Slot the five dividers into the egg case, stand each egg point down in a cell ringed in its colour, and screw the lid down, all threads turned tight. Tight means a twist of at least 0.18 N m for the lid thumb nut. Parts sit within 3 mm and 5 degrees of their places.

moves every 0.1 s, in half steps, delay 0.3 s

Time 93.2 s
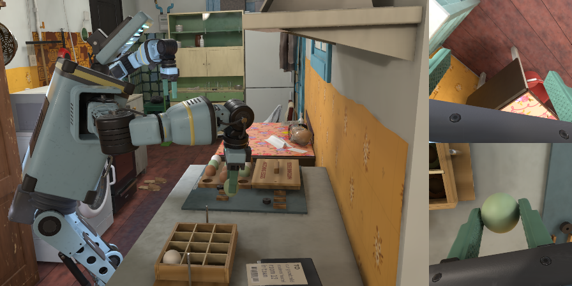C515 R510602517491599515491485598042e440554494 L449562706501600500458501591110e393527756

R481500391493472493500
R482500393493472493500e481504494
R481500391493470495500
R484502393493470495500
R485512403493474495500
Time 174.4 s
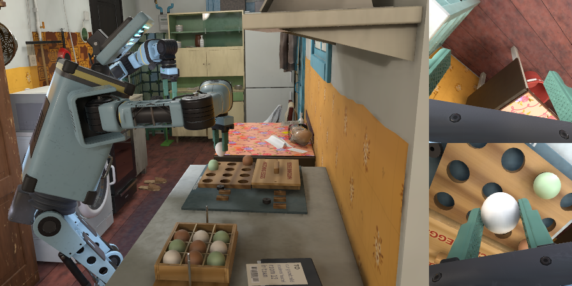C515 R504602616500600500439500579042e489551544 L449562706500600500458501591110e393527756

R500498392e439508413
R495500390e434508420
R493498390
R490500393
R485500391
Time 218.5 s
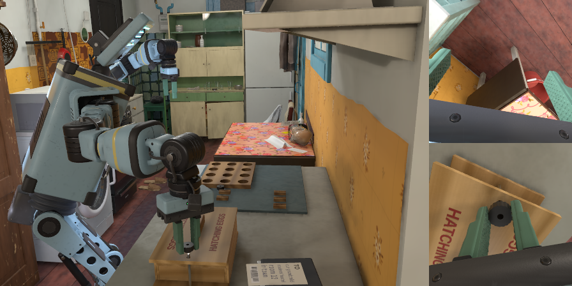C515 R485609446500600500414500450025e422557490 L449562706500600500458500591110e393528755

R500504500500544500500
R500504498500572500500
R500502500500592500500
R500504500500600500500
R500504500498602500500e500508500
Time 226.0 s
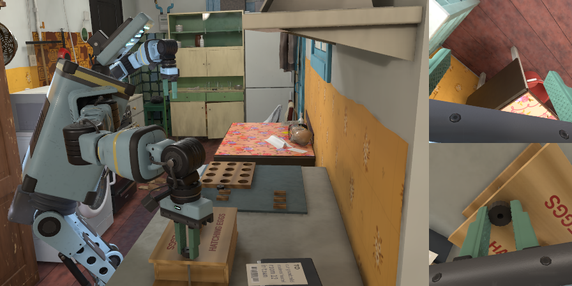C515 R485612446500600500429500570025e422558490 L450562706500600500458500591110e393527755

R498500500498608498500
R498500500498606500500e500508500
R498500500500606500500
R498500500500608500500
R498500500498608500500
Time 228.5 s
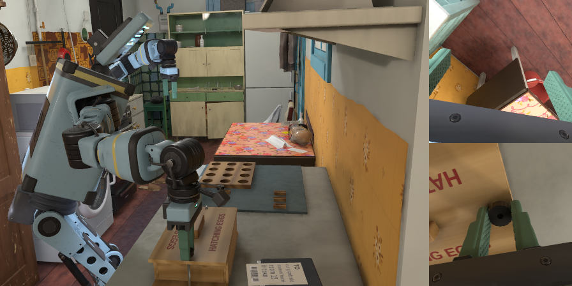C515 R485612446500600500481500402025e422560490 L449562706500600500458500591110e393527755

R500500500500396500500e498502500
R500500500500394502500
R500500500502392502500
R500500500502392500500
R500500500500394500500e500502498
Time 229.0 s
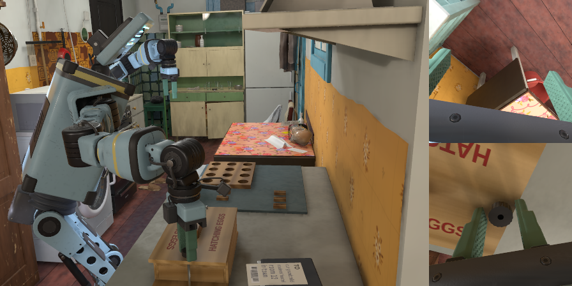C515 R485612446500600500552499414035e421559490 L449562706501600500458501591110e393527755

R500500500500394500500
R500502500500392502500
R500502500500392502500
R502498502502392500500
R500498500502394500500e502504500
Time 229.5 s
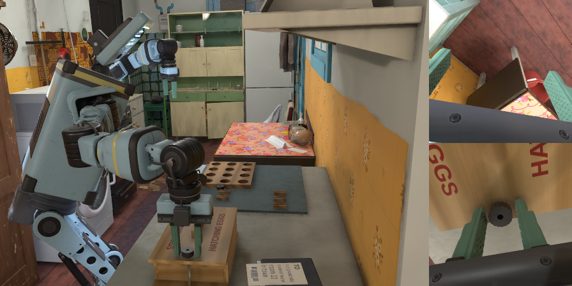C515 R485612446501600500600499498035e421559490 L449562706501600500458501591110e393527755

R498500498500394502500
R500500500500392502500
R502500500500392500500
R500500500500392500500
R498500500500392502500e498502500
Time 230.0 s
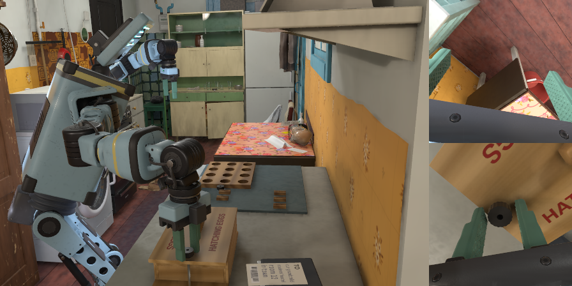C515 R485612446500600500555500584035e422559490 L449562706500600500458500591110e393528755

R500500500500394502500
R502502500502394500500
R500502500502392500500
R500500500500392500500
R500498500500392502500e500506502
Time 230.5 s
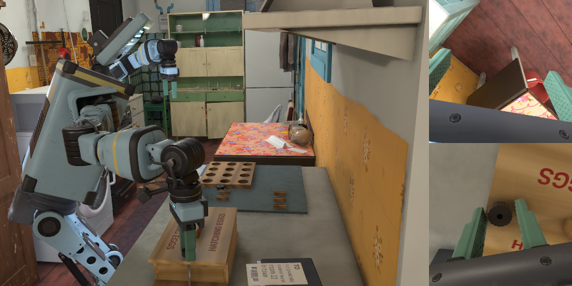C515 R485612446500600500458500591035e422558490 L449562706501600500458501591110e393527755

R500500500500392502500
R500500500500394500500
R500500500500394500500
R498500500500396500500
R500500500500414500500
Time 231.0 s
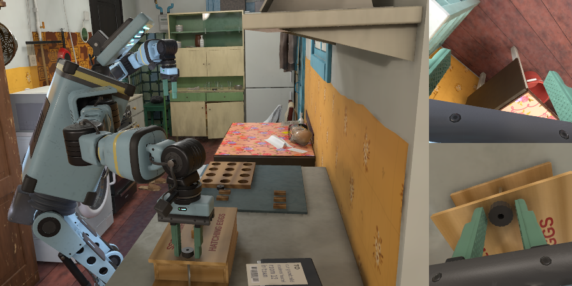C515 R485612446500600500401500512035e422559490 L449562706500600500458500591110e393528755

R500500500500442500484
R502500500500490500500
R500500500500536500500
R500500500500574500500e504510500
R500500500500596500500
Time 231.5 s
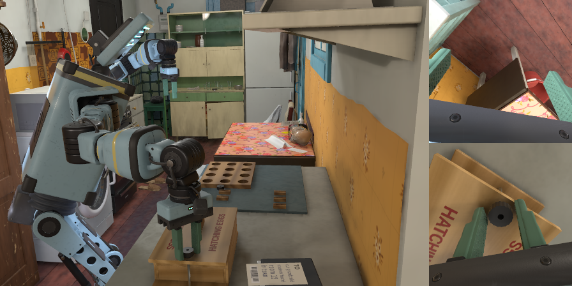C515 R485612446500600499424500435027e421557490 L449562706501600500458500591110e393528755

R500500500500606498491
R500500500500608498500
R500500500500608500500
R500500500500608500500
R500500500498608500500
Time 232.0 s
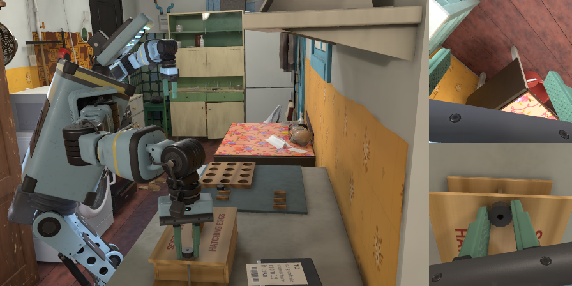C515 R485612446500600500400500497025e422558490 L449562706500600500458500591110e393528755

R500500500498608500500e500506500
R500500500498606498500
R500500500498606498500
R500500500500608498500
R500500500500608498500
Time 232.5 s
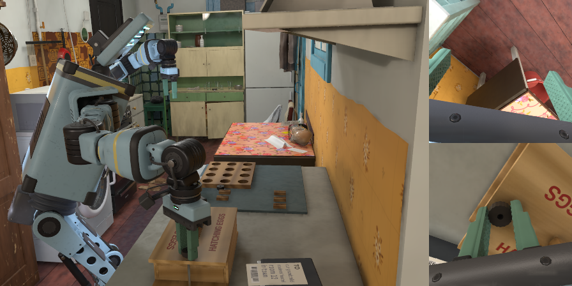C515 R485612446500600500445500583025e422558490 L449562706500600500458500591110e393527755

R500500500498608500500e496506502
R500500500498606500500
R500500500498606500500
R500500500498608498500
R500500500498608498500
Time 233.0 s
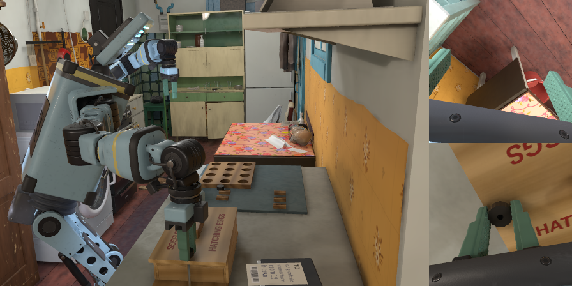C515 R485612446500600500541500591025e422559490 L449562706500600500458500591110e393527755

R500500502500606500500e502504500
R500500502500606500500
R500500502500608498500
R500500502500608498500
R500500500500608498500e498504500
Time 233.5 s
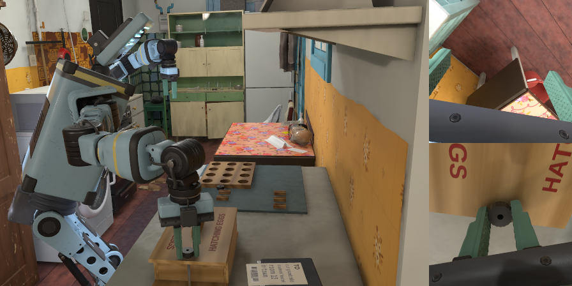C515 R485612446500600500599500514025e422559490 L449562706500600500458500591110e393527755

R500500500500608498500
R500500502498608498500
R502500500498606500500e500508502
R502500500500602500500
R502500500500586498500
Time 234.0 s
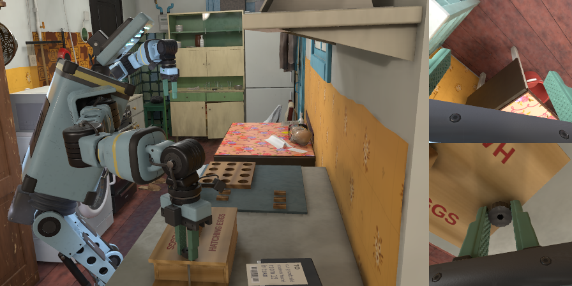C515 R485612446500600500565500424025e422559490 L449562706500600500458500591110e393527756

R502500500498562498500
R500500500498532500500
R500500500500510500500
hold
hold
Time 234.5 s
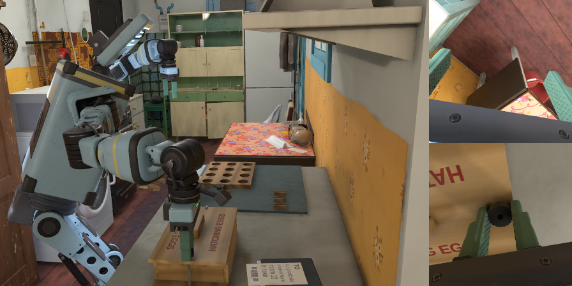C515 R485612446500600500487500401025e422560490 L449562706501600500458501591110e393528755

R502500500500478500510
R502500500500452500509
R500500500500424500500
R500500500500404500500
R500500500500396500500
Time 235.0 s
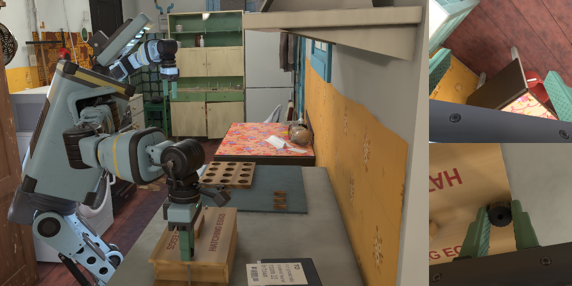C515 R485612446500600500488500401029e422560490 L449562706501600500458500591110e393528755

R500500500500394502500e502502500
R500500500500392502500
R500500500502392500500
R498500500502394502500
R500500500500394502500
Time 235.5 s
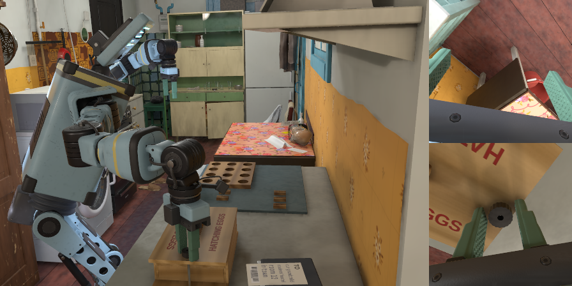C515 R485612446500600499568500427034e422560490 L449562706500600500458500591110e393527755

R502500500500392500500e500504500
R500500500502392500500
R498500500502394502500
R500500500500394500500
R500500500500392500500
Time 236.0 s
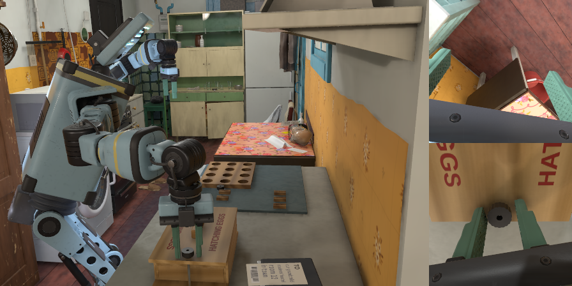C515 R485612446500600499598500519034e422559490 L449562706500600500458500591110e393527755

R500500500500392502500e504502500
R500500500500394502500
R500500500500394500500
R500500500502392500500
R500500500502392502500
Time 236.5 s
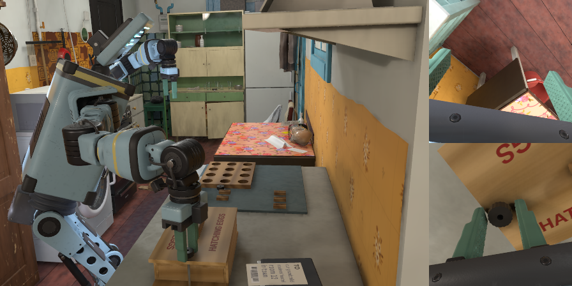C515 R485612446500600500536500593034e422559490 L449562706501600500458501591110e393527755

R500500500500392502500e504506500
R500500500500394500500
R500500500500394500500
R500500500500394500500
R500500500500392500500
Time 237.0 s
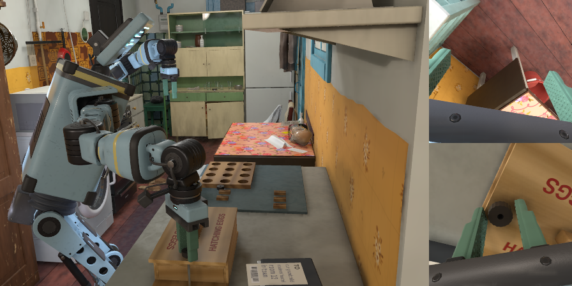C515 R485612446500600500440500580034e422559490 L449562706501600500458500591110e393527755

R500500500500392500500
R500500500500392502500
R500500500500398502500e504506500
R500500500502416500500
R500500500502444500484
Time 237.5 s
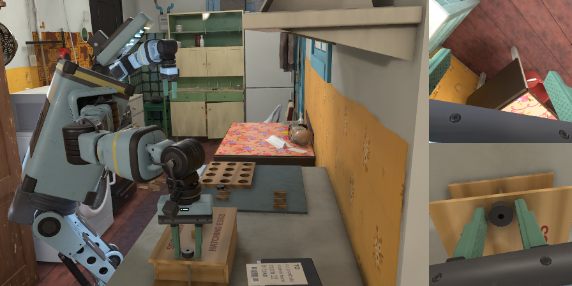C515 R485612447500600500400500492034e421558490 L449562706500600500458500591110e393527755

R500500498500490500500
R500500500500534500500
R500500500498572500500
R500500500498598500500
R500500500500606498492
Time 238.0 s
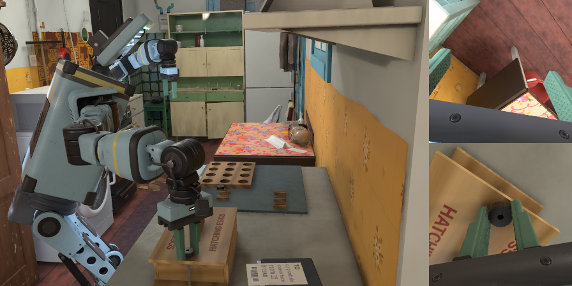C515 R485612446500600500422500437025e422558490 L449562706501600500458501591110e393528755

R500500500500608498500e498508500
R500500500500608500500
R500500500500608500500
R500500500498608498500
R500500500498606498500
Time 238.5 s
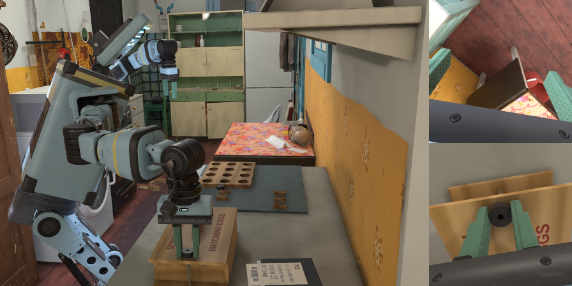C515 R485612446500600500402500518025e422558490 L449562706500600500458500591110e393528755

R500500500500606500500
R500500500500608500500e498506502
R500500500500608498500
R500500500498608498500
R500500500498608500500
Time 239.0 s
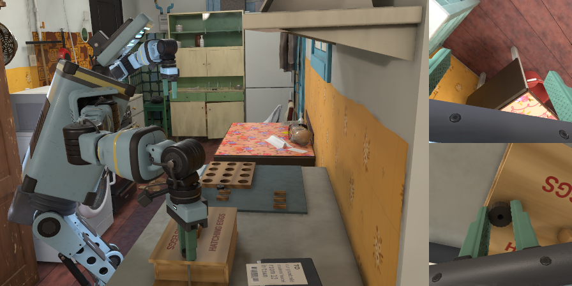C515 R485612446500600500462500593025e422558490 L449562706501600500458500591110e393528755

R500500500498608500500
R500500500498606500500e496506502
R500500500498606498500
R500500500498608498500
R500500500498608500500
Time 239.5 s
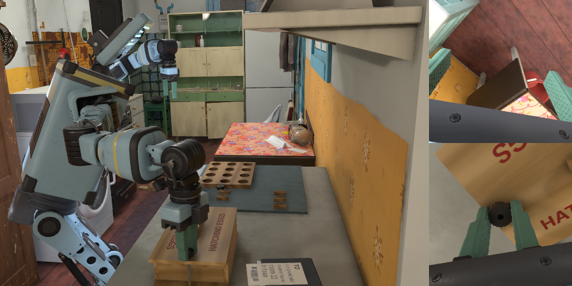C515 R485612446500600500559500581025e422558490 L449562706500600500458500591110e393527755

R500500500500608500500
R500500500500608500500e502504500
R500500500498606500500
R500500500498606500500
R500500500498608498500
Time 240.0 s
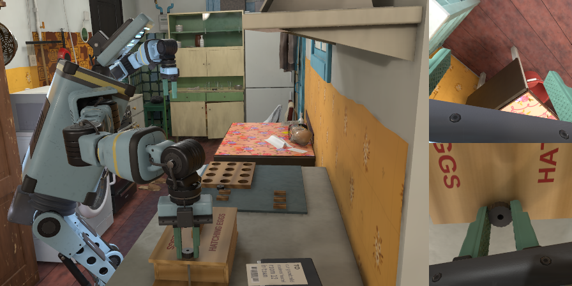C515 R485612446500600500600500494025e422559490 L449562706501600500458501591110e393528755

R500500500498608498500e496510500
R500500500500608498500
R500500500500604498500
R500500500498584498500
R500500500498562500500
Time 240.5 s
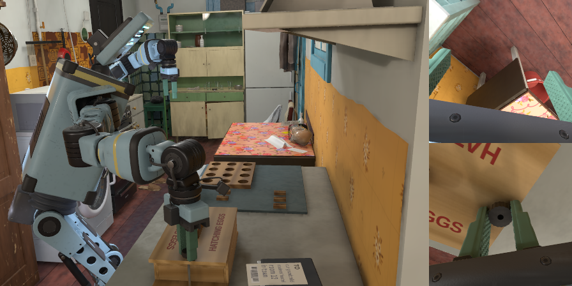C515 R485612446500600500548500412025e422560490 L449562706500600500458500591110e393527755

R500500500498534500500
hold
hold
R500500500500500500516
hold
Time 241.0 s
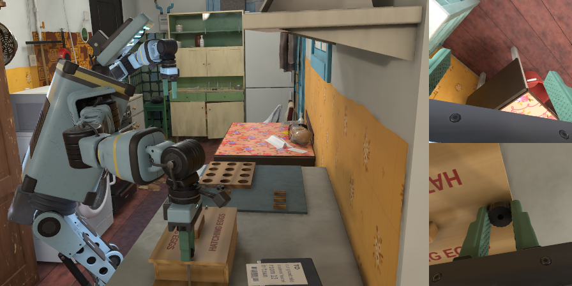C515 R485613446500600500482500402025e422560490 L449562706501600500458500591110e393528755

hold
hold
R500498500
R500486500
R500472504500496500500
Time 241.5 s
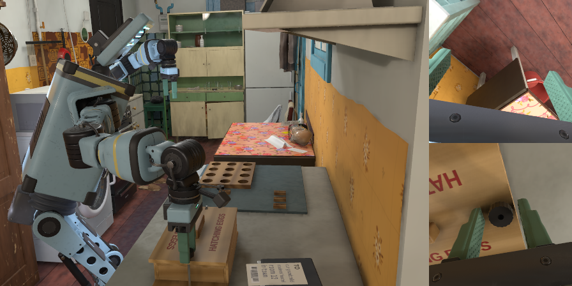C515 R485613446500600500481500402041e422560490 L449562706500600500458500591110e393528755

R502458522500478500500
R504452546500456500500
R509468573500430500500
R511488595500408500500e470508497
R512498605500400502500e476510498
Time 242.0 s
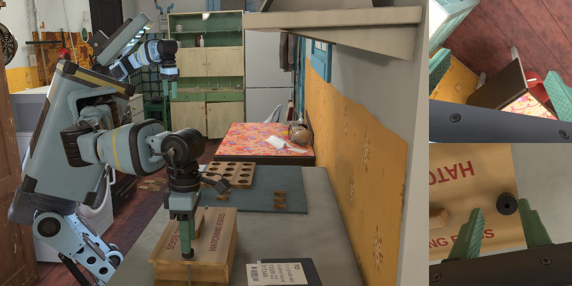C515 R486605450500600500493500400041e421559489 L449562706500600500458500591110e393528755

R512500607502398502500e484508500
R512502607502398502500e494504501
R512502607502396502500e502500500
R512500607502396502500e512502501
R514500607502398502500
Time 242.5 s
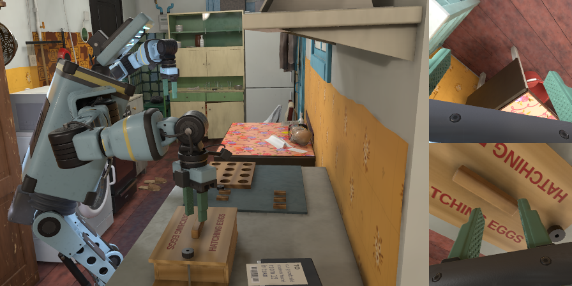C515 R489602476500600499572499430041e414560489 L449562706500600500458500591110e393527755

R512504607502398502500
R515500609502398500500
R513502609502398502500e541502504
R512500607502398502500e549506507
R514500607502398500500
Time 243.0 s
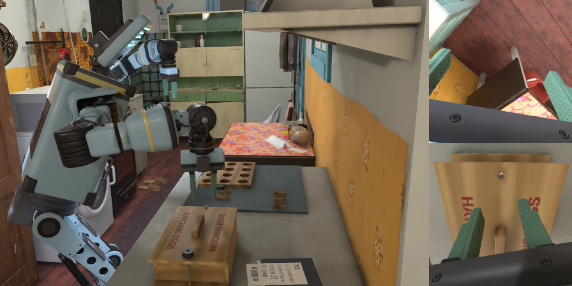C515 R492602505500600499598500520041e417559489 L449562706501600500458500591110e393528755

R512502607500398502500
R512498607500398502500
R510500607500398502500
R510502607502400500500
R512502607502400500500
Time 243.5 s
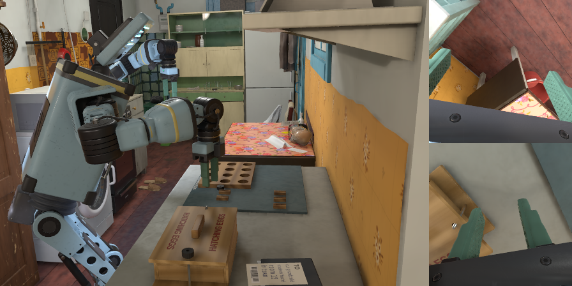C515 R496603534500600499539501592041e431558491 L449562706500600500458500591110e393527755

R512500607500398500500
R512500607500398502500
R510500607500398502500e584494558
R510504606500400500500e576488561
R509522598502408500500
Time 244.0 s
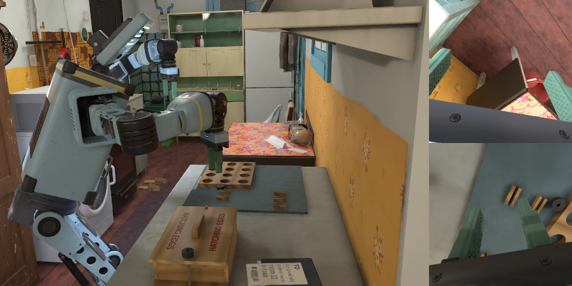C515 R499603563500600499446501584041e452556500 L449562706500600500458500591110e393527755

R508546582500424500500
R504572546500456500500
R503584514502484500500
R500568498
R500542498
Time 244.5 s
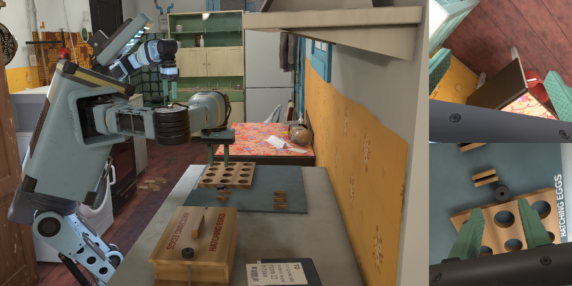C515 R502610589500600499402500518041e472555517 L449562706500600500458500591110e393527755

R500520500
hold
hold
hold
R500506500
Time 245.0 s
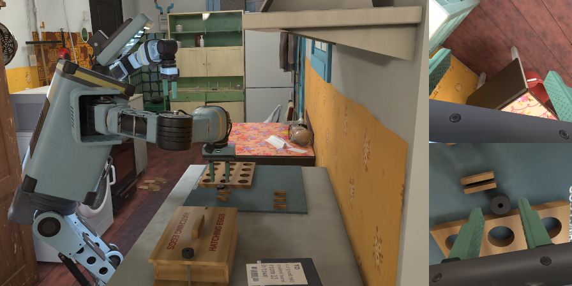C515 R502623589500600500401500515041e474560518 L449562706501600500458500591110e393527755

R502516502
R502526504
R500530502
R500526500
R500520500
hold
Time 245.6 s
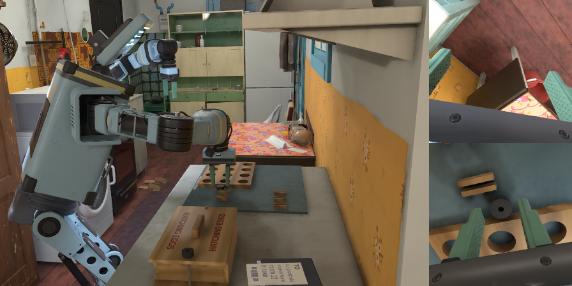C515 R502627589500600500401500516041e474561519 L449562706500600500458500591110e393527755

hold
hold
R500500500500500500478
hold
hold
hold
